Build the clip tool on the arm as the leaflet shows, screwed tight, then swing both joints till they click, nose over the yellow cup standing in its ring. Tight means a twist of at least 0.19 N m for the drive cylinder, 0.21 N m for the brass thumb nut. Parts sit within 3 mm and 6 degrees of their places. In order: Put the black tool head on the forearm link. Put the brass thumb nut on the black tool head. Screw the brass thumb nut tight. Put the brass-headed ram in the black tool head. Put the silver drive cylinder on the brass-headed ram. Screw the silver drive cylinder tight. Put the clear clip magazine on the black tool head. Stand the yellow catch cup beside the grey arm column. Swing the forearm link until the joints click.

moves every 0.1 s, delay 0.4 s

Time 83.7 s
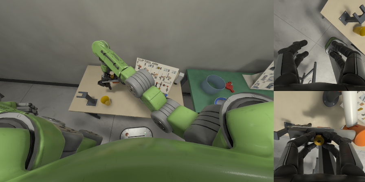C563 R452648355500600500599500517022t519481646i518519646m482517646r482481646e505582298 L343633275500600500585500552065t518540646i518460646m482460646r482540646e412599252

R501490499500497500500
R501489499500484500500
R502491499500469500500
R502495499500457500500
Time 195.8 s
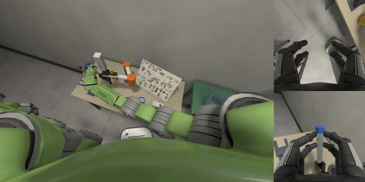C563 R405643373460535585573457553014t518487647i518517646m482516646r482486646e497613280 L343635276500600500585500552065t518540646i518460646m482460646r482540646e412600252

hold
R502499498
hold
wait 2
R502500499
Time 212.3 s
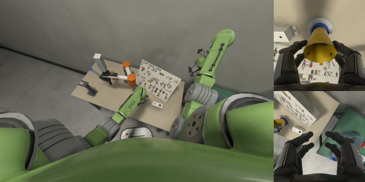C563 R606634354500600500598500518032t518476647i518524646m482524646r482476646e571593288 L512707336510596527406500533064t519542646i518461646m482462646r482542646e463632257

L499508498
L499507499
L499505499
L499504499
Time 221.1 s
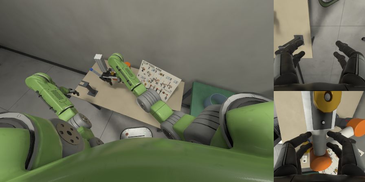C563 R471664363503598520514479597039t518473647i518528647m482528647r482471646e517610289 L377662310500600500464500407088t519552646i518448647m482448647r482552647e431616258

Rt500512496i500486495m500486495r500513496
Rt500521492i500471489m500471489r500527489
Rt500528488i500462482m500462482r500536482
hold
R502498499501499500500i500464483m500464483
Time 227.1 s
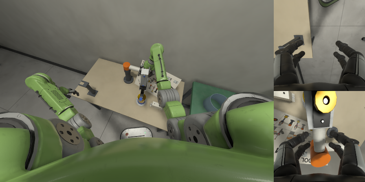C563 R520660372479598503404479516056t518464646i518536646m482536646r482464646e543614295 L376662310500600500464500407088t519552646i518448647m482448647r482552647e431616258

R503486498
R502491498500500500500
hold
hold
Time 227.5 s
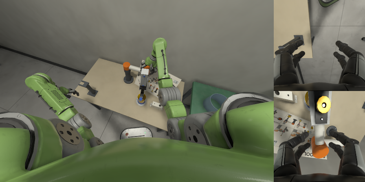C563 R522650372479598504404479516056t518464646i518536646m482536646r482464646e544611296 L376662310500600500464500407088t519552646i518448647m482448647r482552647e431616258

hold
hold
hold
hold
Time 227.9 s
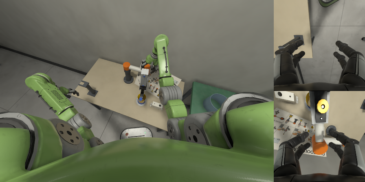C563 R523647372480598503403479516056t518464646i518536646m482536646r482464646e544609296 L376662310500600500464500407088t519552646i518448647m482448647r482552647e431616258

R500499499
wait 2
R501500499
R502499499
R507495499
R513491499
R519486498
R524482498
R530478498
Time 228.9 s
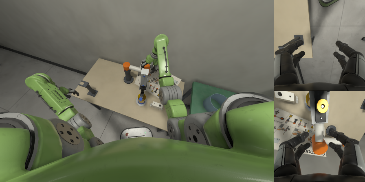C563 R523646372480598503403479516056t518464646i518536646m482536646r482464646e544609296 L376662310500600500464500407088t519552646i518448647m482448647r482552647e431616258

R533476498
R531477498
R528479499
R522484499
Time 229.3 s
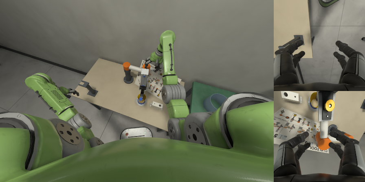C563 R531640371479598504404479516056t518464646i518536646m482536646r482464646e547606296 L376662310500600500464500407088t519552646i518448647m482448647r482552647e431616258

R516488499
R508494498
R503497498
hold
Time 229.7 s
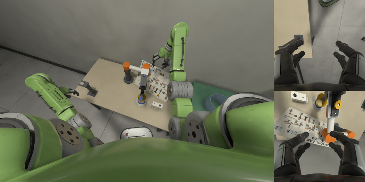C563 R543631371479598504404479516056t518464646i518536646m482536646r482464646e552598297 L376662310500600500464500407088t519552646i518448647m482448647r482552647e431616258

hold
hold
hold
hold
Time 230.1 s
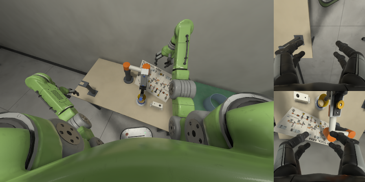C563 R546629371479598504404479516056t518464646i518536646m482536646r482464646e553596297 L376662310500600500464500407088t519552646i518448647m482448647r482552647e431616258

hold
hold
hold
hold
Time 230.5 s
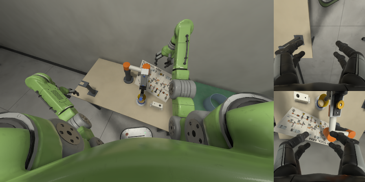C563 R546629371480598503403479516056t518464646i518536646m482536646r482464646e553596297 L376662310500600500464500407088t519552646i518448647m482448647r482552647e431616258

hold
hold
hold
hold
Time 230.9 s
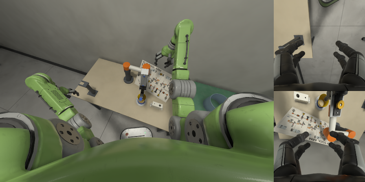C563 R546629371480598503403479516056t518464646i518536646m482536646r482464646e553596297 L376662310500600500464500407088t519552646i518448647m482448647r482552647e431616258

done
